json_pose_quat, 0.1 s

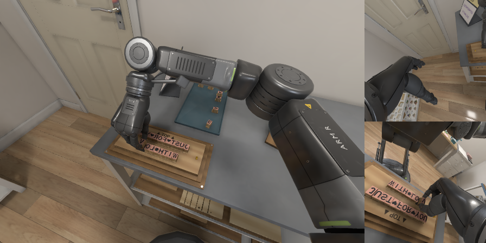R 440 37 56, 0 0 -100, -86 51 0, 7, tips 15 30 124, 16 60 125, 7 45 63, -10 43 56, -22 42 51. L 385 334 276, 0 0 -100, -100 0 0, 96, tips 15 12 123, 21 -106 124, 4 -106 125, -13 -107 122, -28 -104 102. Base. Head -12 35. Camera 199 -16 405, 64 -17 -75, -20 -98 5
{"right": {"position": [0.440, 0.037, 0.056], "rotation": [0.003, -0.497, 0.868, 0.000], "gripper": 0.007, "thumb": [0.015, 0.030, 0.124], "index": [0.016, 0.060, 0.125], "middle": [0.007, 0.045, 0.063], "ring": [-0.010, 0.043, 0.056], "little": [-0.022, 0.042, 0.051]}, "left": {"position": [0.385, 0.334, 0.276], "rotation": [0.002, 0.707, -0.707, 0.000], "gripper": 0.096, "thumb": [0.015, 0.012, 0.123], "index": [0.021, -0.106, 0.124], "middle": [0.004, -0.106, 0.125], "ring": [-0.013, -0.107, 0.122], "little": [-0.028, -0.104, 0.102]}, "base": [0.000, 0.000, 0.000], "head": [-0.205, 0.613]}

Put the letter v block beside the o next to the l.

{"right": {"position": [0.439, 0.036, 0.054], "rotation": [0.002, -0.495, 0.869, 0.000], "gripper": 0.000, "thumb": [0.017, 0.044, 0.120], "index": [0.018, 0.047, 0.121], "ring": [-0.010, 0.044, 0.055]}, "head": [-0.202, 0.611]}
